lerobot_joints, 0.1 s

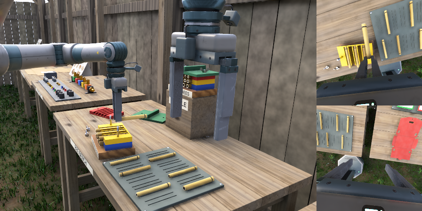R joints -20 133 26 116 127 -73 38, 482 -362 321, 0 0 -100, 0 -100 0, 128. L joints 87 44 -82 115 -91 96 -117, 550 208 148, 1 0 -100, -12 -99 0, 15. Torso joints 704. Base. Camera 159 -754 495, 49 82 -28, 86 -51 2
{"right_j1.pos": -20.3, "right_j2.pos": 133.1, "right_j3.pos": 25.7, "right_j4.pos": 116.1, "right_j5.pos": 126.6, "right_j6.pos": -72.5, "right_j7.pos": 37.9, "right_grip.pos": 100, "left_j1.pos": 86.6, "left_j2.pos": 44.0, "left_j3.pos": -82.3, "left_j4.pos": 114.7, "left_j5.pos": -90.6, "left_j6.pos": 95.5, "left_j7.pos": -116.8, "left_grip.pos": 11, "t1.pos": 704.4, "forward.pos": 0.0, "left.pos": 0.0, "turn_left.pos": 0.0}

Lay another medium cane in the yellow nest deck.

{"right_j1.pos": -20.4, "right_j2.pos": 133.2, "right_j3.pos": 25.7, "right_j4.pos": 116.1, "right_j5.pos": 126.5, "right_j6.pos": -72.5, "right_j7.pos": 38.0, "right_grip.pos": 100, "left_j1.pos": 84.3, "left_j2.pos": 55.0, "left_j3.pos": -82.0, "left_j4.pos": 122.2, "left_j5.pos": -91.0, "left_j6.pos": 94.4, "left_j7.pos": -121.8, "left_grip.pos": 7, "t1.pos": 704.8, "forward.pos": 0.1, "left.pos": 0.1, "turn_left.pos": 0.0}
